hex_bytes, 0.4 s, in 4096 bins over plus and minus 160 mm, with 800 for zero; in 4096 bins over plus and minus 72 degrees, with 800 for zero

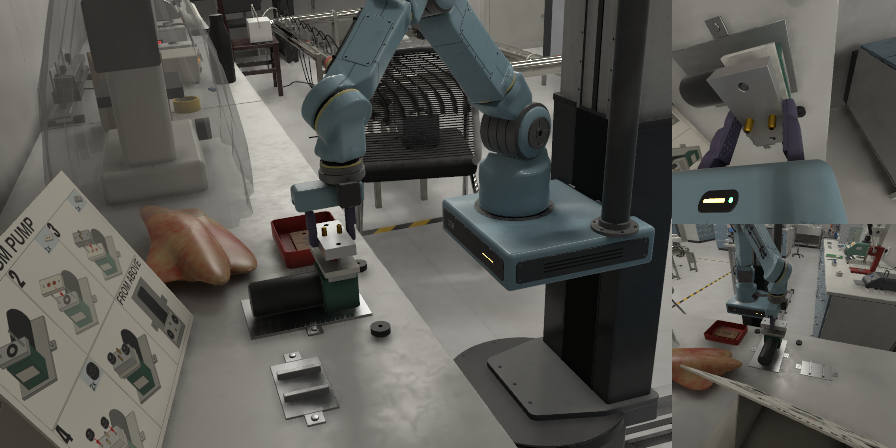R -18 451 1006, 1 100 0, 97 -1 24, 47. Camera 570, -3 40 92, 100 8 0

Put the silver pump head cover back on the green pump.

7FD804864800800800794
